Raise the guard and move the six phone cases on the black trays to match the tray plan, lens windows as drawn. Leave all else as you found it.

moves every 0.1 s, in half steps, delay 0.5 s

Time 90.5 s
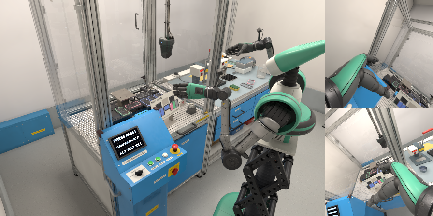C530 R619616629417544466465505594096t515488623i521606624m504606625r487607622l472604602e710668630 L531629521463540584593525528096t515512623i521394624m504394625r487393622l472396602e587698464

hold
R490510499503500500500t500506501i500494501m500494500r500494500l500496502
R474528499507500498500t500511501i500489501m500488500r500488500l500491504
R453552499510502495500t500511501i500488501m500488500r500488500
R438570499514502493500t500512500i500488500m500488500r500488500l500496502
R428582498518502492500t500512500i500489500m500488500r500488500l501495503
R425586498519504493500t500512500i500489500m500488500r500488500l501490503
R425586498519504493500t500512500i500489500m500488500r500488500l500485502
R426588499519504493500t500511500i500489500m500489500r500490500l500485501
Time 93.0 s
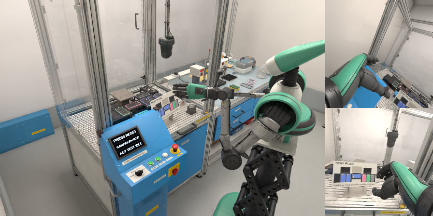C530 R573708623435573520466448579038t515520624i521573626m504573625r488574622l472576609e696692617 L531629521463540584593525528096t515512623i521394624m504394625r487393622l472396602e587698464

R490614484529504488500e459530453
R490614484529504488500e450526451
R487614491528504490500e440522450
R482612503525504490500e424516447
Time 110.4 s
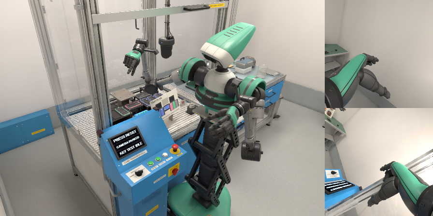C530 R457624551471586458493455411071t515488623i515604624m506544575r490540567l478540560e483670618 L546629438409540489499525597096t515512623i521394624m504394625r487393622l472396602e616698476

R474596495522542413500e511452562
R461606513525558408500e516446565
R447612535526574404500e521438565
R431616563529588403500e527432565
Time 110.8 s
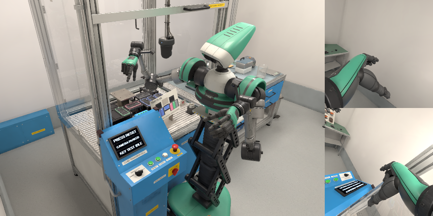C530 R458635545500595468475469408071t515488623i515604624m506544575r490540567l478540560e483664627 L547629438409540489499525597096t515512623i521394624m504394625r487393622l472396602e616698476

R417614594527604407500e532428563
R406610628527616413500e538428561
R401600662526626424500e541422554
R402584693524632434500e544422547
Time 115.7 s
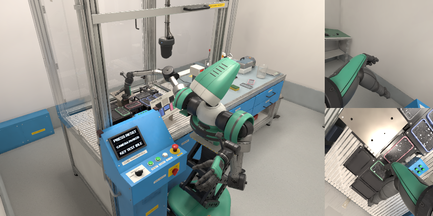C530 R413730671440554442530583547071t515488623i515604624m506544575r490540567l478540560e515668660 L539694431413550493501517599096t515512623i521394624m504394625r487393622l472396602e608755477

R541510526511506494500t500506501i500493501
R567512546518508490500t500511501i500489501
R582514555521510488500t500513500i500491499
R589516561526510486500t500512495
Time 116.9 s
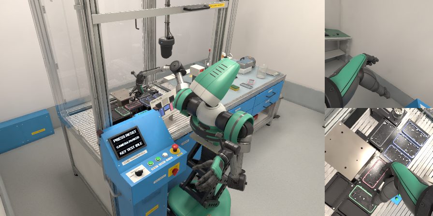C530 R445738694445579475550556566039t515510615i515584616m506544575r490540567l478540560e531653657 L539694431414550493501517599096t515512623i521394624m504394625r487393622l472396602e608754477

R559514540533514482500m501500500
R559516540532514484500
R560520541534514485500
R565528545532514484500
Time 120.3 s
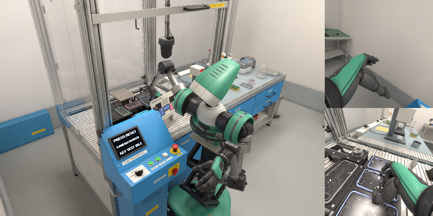C530 R484757722473590534575498566038t516510614i515584615m506544572r490540564l479540558e508649646 L539694431413550493501516599096t515512623i521394624m504394625r487393622l472396602e608754478

R498482504
R498470499t500513498i501484497m500500497r500501498l500501498
R490462489
R476460476t501515497i502483497m500501498r500501498l500501498
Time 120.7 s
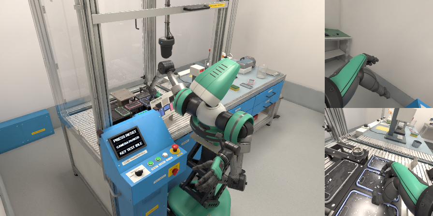C530 R484757722473590533575498566038t516511613i515585614m506544568r490540561l479540555e508649646 L539694431414550493501516599096t515512623i521394624m504394625r487393622l472396602e608754477

R450468455
R425480437
R412492424m500500499r500501498l500500499
R408498422
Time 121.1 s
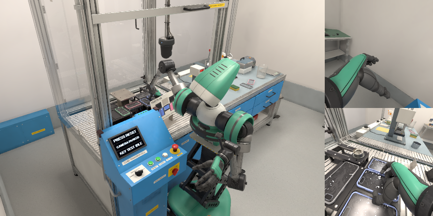C530 R482752722473590533575498566038t515511614i514584614m507544565r490541559l478541553e511645644 L539694431414550493501517599096t515512623i521394624m504394625r487393622l472396602e608754477

R409502421
R410500423
R411500421
R411500421
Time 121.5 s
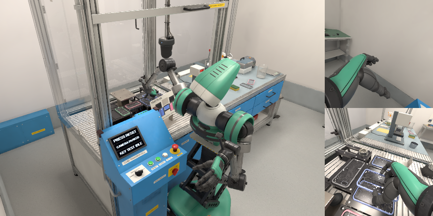C530 R469747710473590534575498566039t515511614i515584614m506545564r490542557l478542552e509643641 L539694431414550493501517599096t515512623i521394624m504394625r487393622l472396602e608754477

R411500421
R410500423499498502500
R410500423
R409500421
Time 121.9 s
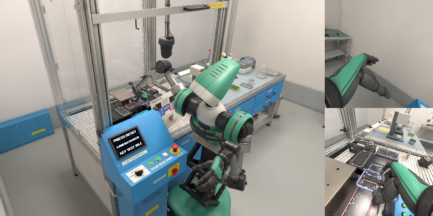C530 R451747694474590534576498565039t515511614i515584614m507545563r490542556l478542551e502647640 L539694431414550493501517599096t515512623i521394624m504394625r487393622l472396602e608754477

R409500421500498500500
R411502421
R423506429
R435510441e457552465
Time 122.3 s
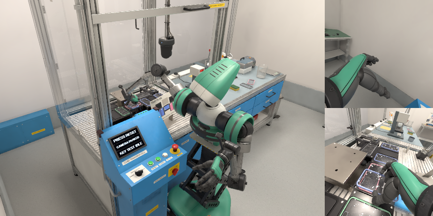C530 R430747676473590534575498566039t515511614i515584614m507545563r490542556l478542551e493655639 L539694431414550493501517599096t515512623i521394624m504394625r487393622l472396602e608754477

R444516450499498502500
R452524456
R466528464
R481520480499496502500
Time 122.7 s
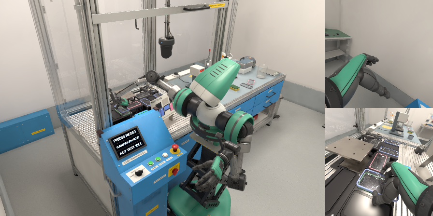C530 R413748661474590534575497566039t515511614i515584614m507545563r490542556l478542551e483669636 L539694431414550493501517599096t515512623i521394624m504394625r487393622l472396602e608754477

hold
hold
hold
hold
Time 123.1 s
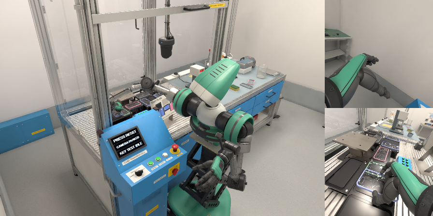C530 R405752655474590534576497565039t516511614i515584614m507545563r490542556l478542551e475676625 L539694431414550493501517599096t515512623i521394624m504394625r487393622l472396602e608754477

hold
hold
hold
R497506507
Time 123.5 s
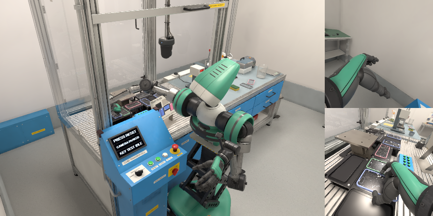C530 R404753654473590534575498566039t516511614i515584614m507545563r490542556l478542551e475676625 L539694431414550493501517599096t515512623i521394624m504394625r487393622l472396602e608754477

R491510514500502500500
R492512512
R496510505
R500512500
R501514498
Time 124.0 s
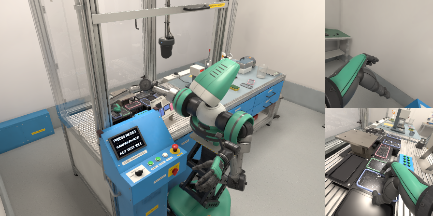C530 R404753655472590533575498567039t516511614i515584614m507545563r490542556l478542551e474677624 L539694431414550493501517599096t515512623i521394624m504394625r487393622l472396602e608754477

hold
Rt498515497
R499508502
hold
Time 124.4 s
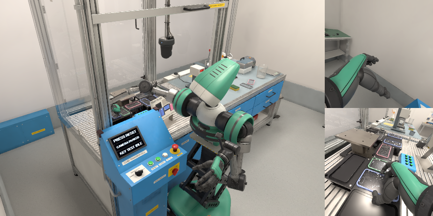C530 R403755656473590534575498566039t516511613i515584615m507545563r490542556l478542551e473679623 L539694431414550493501517599096t515512623i521394624m504394625r487393622l472396602e608754477

hold
hold
hold
hold
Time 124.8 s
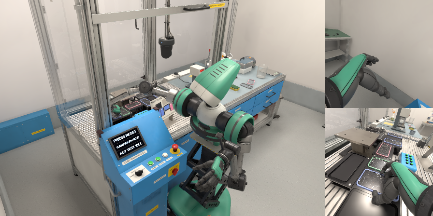C530 R403756656472590534575498566038t516511613i515585615m507545563r490542556l478542551e473679622 L539694431413550493501516599096t515512623i521394624m504394625r487393622l472396602e608754477

R501498503
R501494503
R501498503500498500500
R502506501
R500508500
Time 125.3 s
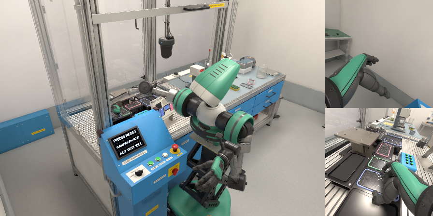C530 R403756656473590534575498566038t515511613i515585615m507545563r490542556l478542551e473680622 L539694431413550493501516599096t515512623i521394624m504394625r487393622l472396602e608754477

R500506500
hold
hold
hold
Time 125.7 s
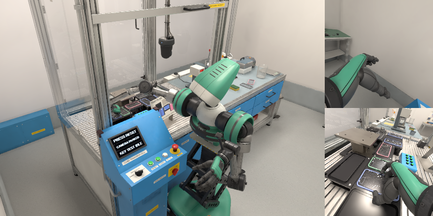C530 R403756656472590534575498566038t515511613i515585615m507545563r490542556l478542551e473679623 L539694431414550493501517599096t515512623i521394624m504394625r487393622l472396602e608754477

hold
hold
R500502500t500508499i501491499
R500498500t500499500i500499500
R500490500t500499502i500501502
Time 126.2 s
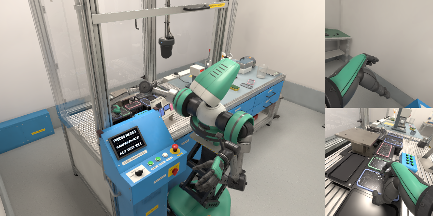C530 R403756656472590534575498566038t515511613i515585615m507545563r490542556l478542551e473679623 L539694431413550493501516599096t515512623i521394624m504394625r487393622l472396602e608754477

R503478503i500502503
R515466516500502500500t500498504i500503504m500500501r500500501l500500501
R529462529t500498503m500499505r500500503l500498504
R547474546497502497500t500498503i500500502m500500506r500499503l500499503e536468552
R560488556496502494500m500500506r500498506l501498505e535460543
R559502554498504495500i500499500m500500506l501500503e533464533
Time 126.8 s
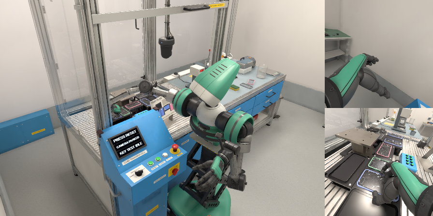C530 R403755656473590534575498566040t515510615i515586617m507545563r490542556l478542551e474678624 L539694431414550493501517599096t515512623i521394624m504394625r487393622l472396602e608754477

R547512541r500500504l500501503e525476522
R527512523498502499500r500500502l500500502
R511504509m500500501r500500502
hold
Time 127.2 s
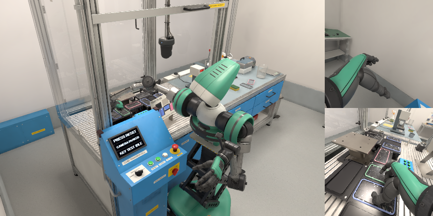C530 R412750664475591532575498566043t515508619i515587620m507544569r490541560l478540555e481672634 L539694431413550493501517599096t515512623i521394624m504394625r487393622l472396602e608754477

Rr500500502l501500501
Rl501500501
hold
hold
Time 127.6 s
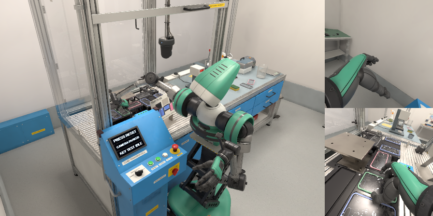C530 R418752669476592531576498565042t515508619i515586619m506544573r490541565l478540558e484668637 L539694431414550493501517599096t515512623i521394624m504394625r487393622l472396602e608754477

R500512496501500498500
R499524493501498498500
R500526496
R501518498
hold
Rt500499500
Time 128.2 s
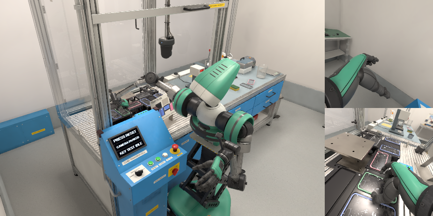C530 R418752669476592531576498565042t515508619i515586619m506544574r490541566l479540559e484669637 L539694431414550493501517599096t515512623i521394624m504394625r487393622l472396602e608754477

R500502500
hold
R500504500t499501497i500497496
R500510500t499504493i500495493
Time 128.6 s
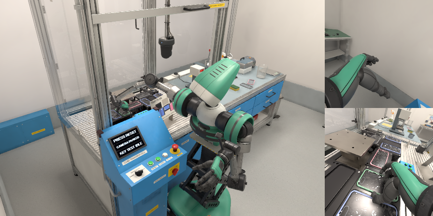C530 R418756668476592531575497566042t515508619i515586619m506544574r490541566l479540559e483671637 L539694431414550493501517599096t515512623i521394624m504394625r487393622l472396602e608754477

R500514500t499505492i500495492
R500508500t500504499i500497502r500500499
R500500500t499504504i500493503m500500499r500500498l500500499
Rt499505504i500492502m500500497r500500497l500500497
Rt500508498i501490496r500500497
Rt500509496i501489495m500500497r500500497l500500498
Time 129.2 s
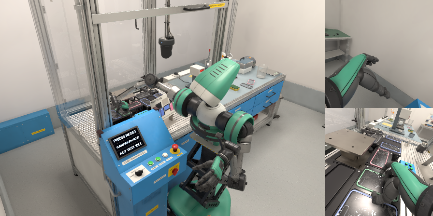C530 R418758668476592531575497566039t516511612i515585613m506544574r490541566l479540559e483672637 L539694431414550493501517599096t515512623i521394624m504394625r487393622l472396602e608754477

Rm500500497r500500497l500500498
Rt499511498i501487497m500500497l500500498
R501498503i501485497m500500497r499501498l500501498
R502492505t500511497m500500497r499501498l500501498
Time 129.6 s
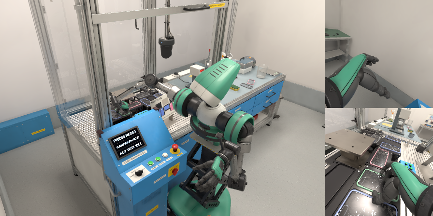C530 R418757668476592531575497566038t516511615i515584615m507544571r491540563l479540557e483672637 L539694431413550493501516599096t515512623i521394624m504394625r487393622l472396602e608754477

R501480503t500513497i502484496r500501498
R502470501
R512464508t500515497i503483496m500501498r500501498l500501498
R526464521
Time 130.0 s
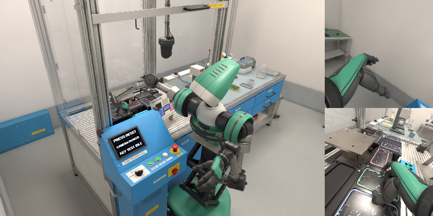C530 R418757668476592531575497566038t516512613i515585614m507544568r491540561l479540555e483672637 L539694431414550493501516599096t515512623i521394624m504394625r487393622l472396602e608754477

R549470542
R569480560i502482496m500500499r500501498e540436505
R582490571
R586494571501502498500
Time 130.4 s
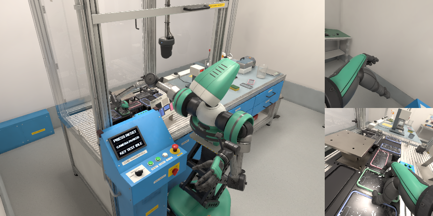C530 R418753669476592531575497566038t516511613i515585613m507544565r490542559l478541553e485668637 L539694431414550493501517599096t515512623i521394624m504394625r487393622l472396602e608754477

R585498570
R585498570
R584498572
R586498571
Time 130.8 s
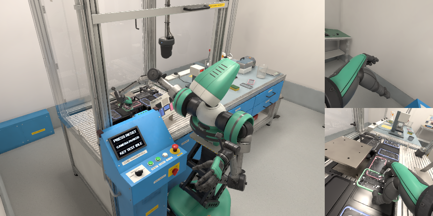C530 R429748678476592531575497566039t516511613i515584614m507545564r490543556l478542552e492656639 L539694431414550493501517599096t515512623i521394624m504394625r487393622l472396602e608754477

R585498570e529476500
R585498570
R584498572
R585500570
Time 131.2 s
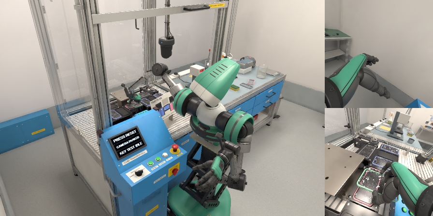C530 R447748692477592531575497566039t516511613i515584614m507545563r490543556l478542551e501649640 L539694431414550493501517599096t515512623i521394624m504394625r487393622l472396602e608754477

R582508566
R575516561
R555522547
R537524530
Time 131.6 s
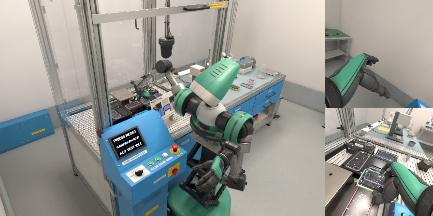C530 R464748706477592531575497566039t516511613i515584614m507545563r490543556l478542551e507644641 L539694431414550493501517599096t515512623i521394624m504394625r487393622l472396602e608754477

R517516515503500499500
hold
hold
hold
